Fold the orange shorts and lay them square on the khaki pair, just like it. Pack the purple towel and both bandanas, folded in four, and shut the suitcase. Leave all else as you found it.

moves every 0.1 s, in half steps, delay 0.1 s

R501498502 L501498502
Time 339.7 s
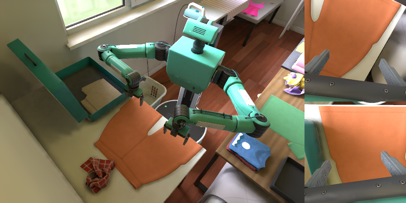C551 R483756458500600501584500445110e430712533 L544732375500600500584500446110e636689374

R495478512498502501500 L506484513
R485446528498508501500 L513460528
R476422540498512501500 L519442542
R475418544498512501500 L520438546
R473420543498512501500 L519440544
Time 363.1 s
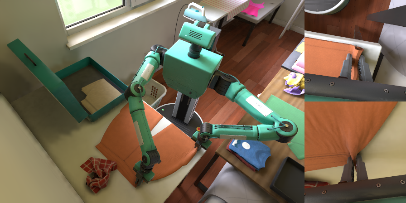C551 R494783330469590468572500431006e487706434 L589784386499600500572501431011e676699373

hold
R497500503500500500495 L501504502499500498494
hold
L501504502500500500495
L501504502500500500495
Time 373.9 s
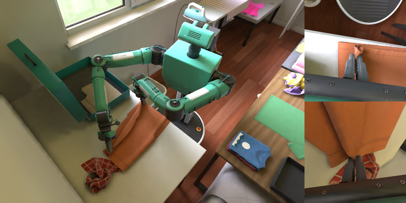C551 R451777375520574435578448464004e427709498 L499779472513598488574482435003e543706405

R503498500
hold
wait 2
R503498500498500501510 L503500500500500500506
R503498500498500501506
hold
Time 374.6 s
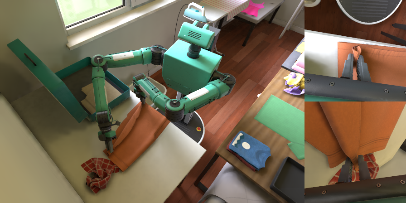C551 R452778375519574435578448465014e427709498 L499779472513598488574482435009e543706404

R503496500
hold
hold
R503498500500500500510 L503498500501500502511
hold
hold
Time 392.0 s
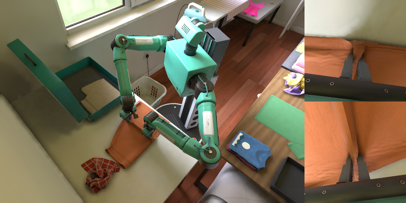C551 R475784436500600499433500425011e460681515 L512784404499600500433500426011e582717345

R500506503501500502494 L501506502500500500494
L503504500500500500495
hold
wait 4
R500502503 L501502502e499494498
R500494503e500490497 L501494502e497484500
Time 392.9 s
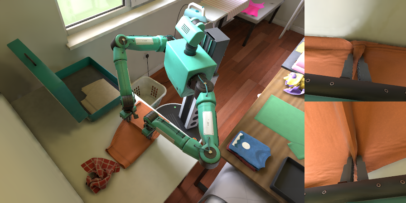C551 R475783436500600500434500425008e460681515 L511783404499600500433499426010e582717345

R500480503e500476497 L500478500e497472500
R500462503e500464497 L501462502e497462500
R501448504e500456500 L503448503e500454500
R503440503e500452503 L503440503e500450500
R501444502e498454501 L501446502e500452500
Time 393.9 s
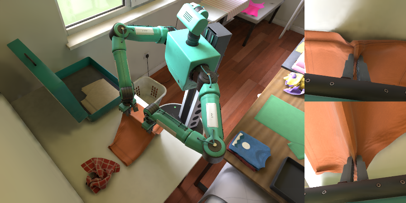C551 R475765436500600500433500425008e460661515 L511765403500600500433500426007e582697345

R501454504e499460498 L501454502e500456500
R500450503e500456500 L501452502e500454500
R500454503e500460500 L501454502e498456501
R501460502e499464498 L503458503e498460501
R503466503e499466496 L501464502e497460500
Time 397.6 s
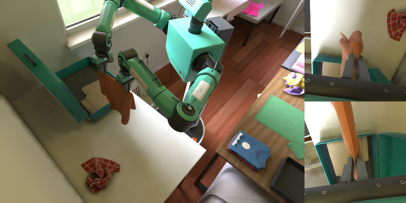C551 R439693457493599492433489427008e458622552 L475693424493599492433489426007e539654360

R429490543495502504500 L428490542495502504500
R429492540495500504500e492514528 L431494539497500505500
R435498538497500505500 L433500535497500505500
R437500534497502505500 L434502534495502507500
R437502534495502504500 L434504534494502505500
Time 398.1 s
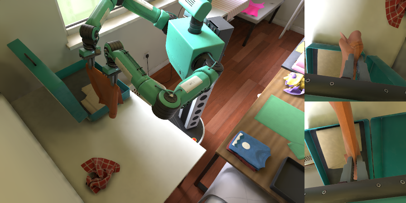C551 R420692467490599488433484428008e456625561 L456692434490599489433485427007e523652372

R434502534495502504500 L433504532494502505500
R434502534497502505500 L433504532
R434502534497500505500 L433504532497500505500e458496556
R437500534495500507500 L434504534495500507500
R437500534495502507500 L436502532495502507500
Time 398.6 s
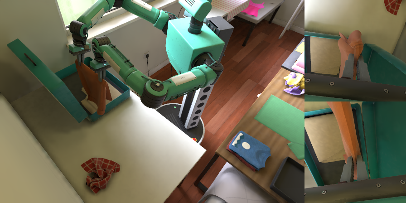C551 R402693476486598485433480429008e454630567 L438693442487598485433480428007e511651386

R437502534495502504500 L436504532495502507500
R443514529495500504500 L441516529
R451526528497500505500e490526500 L448528528497500505500
R453532528497500505500e490526500 L454536525497500505500
R459526526 L459532523497500505500
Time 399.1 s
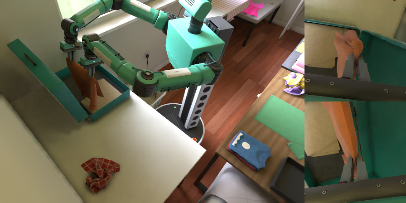C551 R388696484483597481433475430008e452636570 L423696450484597482433476429007e502653401

R476516518497502503500 L476518515
R494504505 L494506505
L503498497498502501500
hold
hold
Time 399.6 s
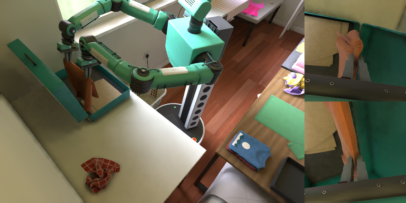C551 R380702488481596480433472431007e451639571 L416701454481596480434473430007e499655407

hold
hold
hold
R505496496 L505498496
hold
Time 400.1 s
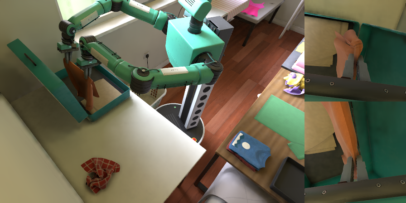C551 R380702488481596480433472431007e451639571 L416701454481596480434473431007e499655407

hold
L504496499
hold
hold
R504496499
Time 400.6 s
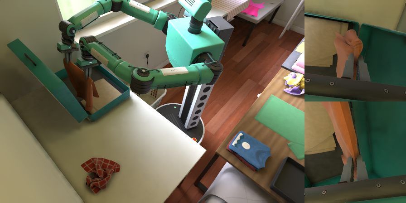C551 R380702488481596480433472431007e450639571 L416701454481596480434473431007e499655407

hold
hold
hold
hold
hold
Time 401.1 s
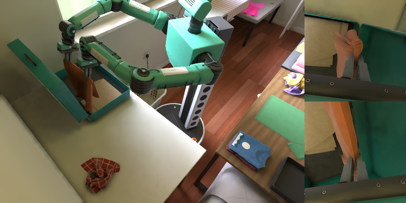C551 R380702488481596480433472431007e451639571 L416701454481596480434473430007e499655407

hold
hold
hold
hold
hold
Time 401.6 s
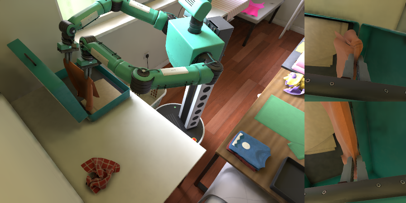C551 R380701488481596480433472431007e451639571 L416701454481596480434473430007e499655407

hold
hold
hold
hold
R512500508502498499500 L512502508
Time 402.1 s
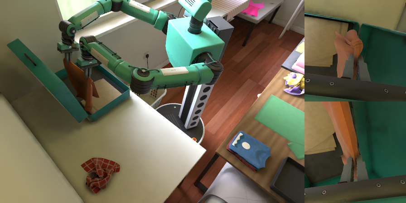C551 R380701488481596480433472431007e451639571 L416701454481596480434473430007e499655407

R520506517503498497500 L520506517502500499500
R522508523503500497500 L524508522503500497500
R521510522504500499500 L521508522503500497500
R514524514 L515524511e497512503
R508540504498500501500 L508540504500500503500e497518500
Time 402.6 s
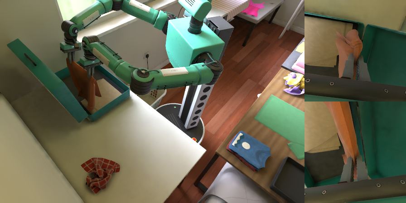C551 R384704492483597482433475430008e451639575 L419704458483597481433475430007e499656407

R504550499497500503500 L503552497498500504500e497528497
R503552500495500504500 L503552497495500504500e497530500
R503550500492500506500 L506550501494500505500e495524504
R507550502489500509500 L507550502492500509500e495524504
R507550502490500510500 L505550503490500510500e495522507
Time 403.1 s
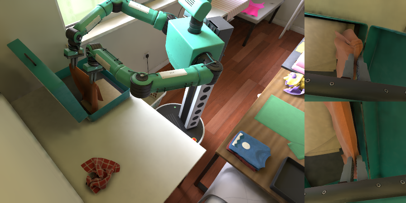C551 R384715493481596480434472430007e450644578 L420715459481596479434472430007e498662406

R507548502490500510500 L507550502490500510500
R506546501492500509500 L507548502492500509500
R507546502491500508500 L507546502492500509500
R507544502492500506500 L505544503492500506500
R509544508492500506500e498518507 L509542505492500506500
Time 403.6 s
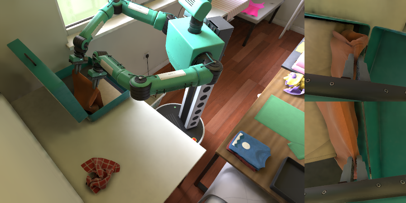C551 R385730493473592471437460433007e450650583 L421730460472592471437460433007e498667407

R516540513e499514508 L517542512
R522536518 L522536518
R519522513 L517522514
hold
hold
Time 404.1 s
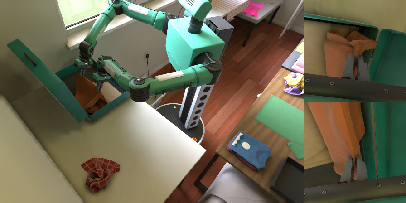C551 R388741497470590468438456435007e450653587 L424740463470590468438456435007e497672409

hold
hold
hold
L503496497
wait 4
R515494511506500495500 L516494510506500495500
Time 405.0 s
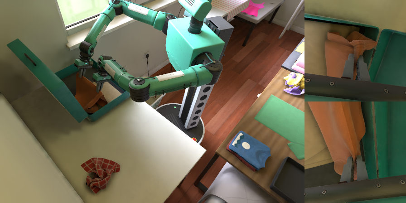C551 R388741497470590468438456435007e450653587 L424740463470590468438456435007e497672409

R526492522514502489500 L528492521514500489500
R531490529518502485500 L533492527517500483500e503504495
R533490527518500485500 L533492527517500483500
R531496529516500484500 L533498527516500484500
R531506529514500486500 L534506529514500486500
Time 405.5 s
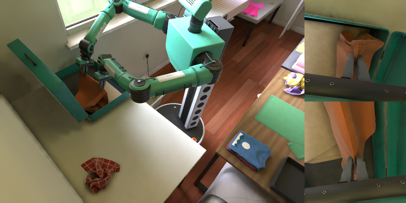C551 R394739502479595479434470431007e451650587 L429739468479595478434470431007e497673408

R531508529514500486500 L533508527514500486500
R531508529514500489500e499510498 L533506527515500487500
R532512526512500490500e499524508 L532512526512500490500
R530516524509500492500e499526511 L529518525509500492500
R529520525508500494500 L528520524508500494500
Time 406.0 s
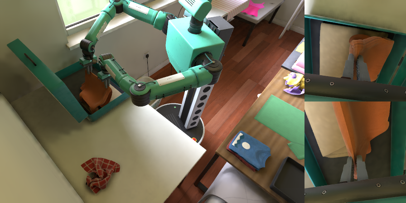C551 R402742509490599490432486428007e451652589 L437742476491599491432487428007e498678407

R525520524508500494500 L526520522506500492500e501518504
R517512514 L519512513e498506507
R508502504
L504498499
hold
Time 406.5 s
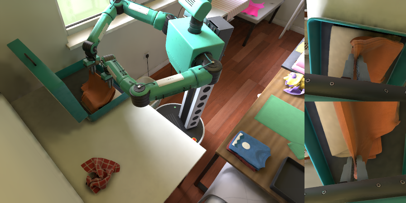C551 R406746514495600495431493428007e451654592 L441746480495600495431493428007e498681408

hold
hold
R491474486498500501500 L490474485498500504500
R478452474495502504500 L478452474495500507500
R472438466494502508500 L472440466495500507500
R473440468494500508500 L473442468494502505500
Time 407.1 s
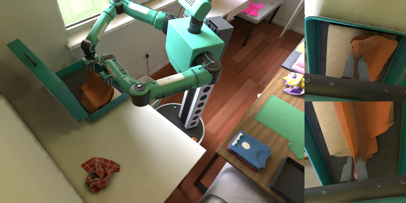C551 R404742512494600493431491428007e451652590 L439742478493599493432490428007e498678407

R473442470494500508500 L473442468492502506500
R473442470492500506500 L473442470492500506500
R474438469494500505500e498480476 L474440469492500506500
R474434469495500507500 L474436469494500505500
R474432469495500507500 L476434468495500507500e503460497
